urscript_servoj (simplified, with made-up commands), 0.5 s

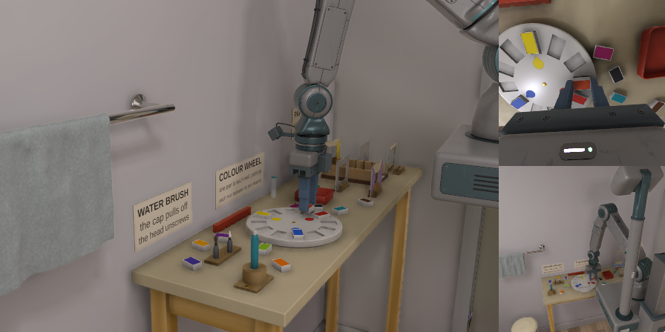R joints -19 45 3 124 -13 11 35, 431 150 38, 1 0 -100, -1 -100 0, 30. Torso joints 492. Base. Camera 32 1188 402, 45 -86 -25, -88 -47 1
servoj([-0.3346, 0.7849, 0.0584, 2.1679, -0.2274, 0.1868, 0.6134])
rq_move(186)
set_torso([0.492])
set_base([0.000, 0.000, 0.0000])

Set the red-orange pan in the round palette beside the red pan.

servoj([-0.3383, 0.8074, 0.0528, 2.1609, -0.2281, 0.1699, 0.6136])
rq_move(151)
set_base([0.000, 0.000, -0.0001])
